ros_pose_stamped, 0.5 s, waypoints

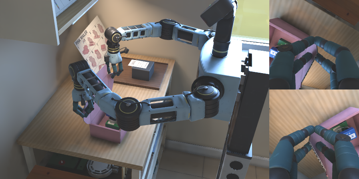R 557 -138 190, 0 0 -100, -82 57 0, 0, tips 19 -6 132, 19 7 132, -19 11 131, -19 -8 131. L 577 198 189, 0 0 -100, 88 48 0, 0, tips 19 6 130, 19 -5 130, -19 -11 130, -19 5 130. Base. Camera 70 1157 1062, 23 -79 -58, -96 -29 1
right_pose: {position: {x: 0.5568, y: -0.1378, z: 0.1895}, orientation: {x: 0.461, y: -0.887, z: 0.000, w: 0.001}}
right_gripper: {position: 0.0000}
right_thumb: {thumb_x: 0.0185, thumb_y: -0.0057, thumb_z: 0.1316}
right_index: {index_x: 0.0186, index_y: 0.0073, index_z: 0.1317}
right_middle: {middle_x: -0.0186, middle_y: 0.0108, middle_z: 0.1311}
right_ring: {ring_x: -0.0186, ring_y: -0.0081, ring_z: 0.1315}
left_pose: {position: {x: 0.5768, y: 0.1978, z: 0.1887}, orientation: {x: 0.512, y: 0.859, z: -0.002, w: 0.001}}
left_gripper: {position: 0.0000}
left_thumb: {thumb_x: 0.0186, thumb_y: 0.0056, thumb_z: 0.1298}
left_index: {index_x: 0.0186, index_y: -0.0051, index_z: 0.1303}
left_middle: {middle_x: -0.0186, middle_y: -0.0110, middle_z: 0.1302}
left_ring: {ring_x: -0.0186, ring_y: 0.0048, ring_z: 0.1301}
base: {forward: 0.0000, left: 0.0000, turn_left: 0.000}

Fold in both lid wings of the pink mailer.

right_pose: {position: {x: 0.5360, y: -0.1288, z: 0.1894}, orientation: {x: 0.284, y: -0.959, z: 0.001, w: 0.000}}
right_thumb: {thumb_x: 0.0185, thumb_y: -0.0017, thumb_z: 0.1296}
right_index: {index_x: 0.0186, index_y: 0.0037, index_z: 0.1286}
right_middle: {middle_x: -0.0186, middle_y: 0.0035, middle_z: 0.1293}
right_ring: {ring_x: -0.0186, ring_y: 0.0003, ring_z: 0.1286}
left_pose: {position: {x: 0.5548, y: 0.1914, z: 0.1894}, orientation: {x: 0.340, y: 0.940, z: -0.001, w: 0.001}}
left_thumb: {thumb_x: 0.0186, thumb_y: 0.0073, thumb_z: 0.1295}
left_index: {index_x: 0.0186, index_y: -0.0049, index_z: 0.1291}
left_middle: {middle_x: -0.0186, middle_y: -0.0076, middle_z: 0.1291}
left_ring: {ring_x: -0.0186, ring_y: 0.0037, ring_z: 0.1289}
base: {forward: 0.0000, left: -0.0001, turn_left: 0.000}
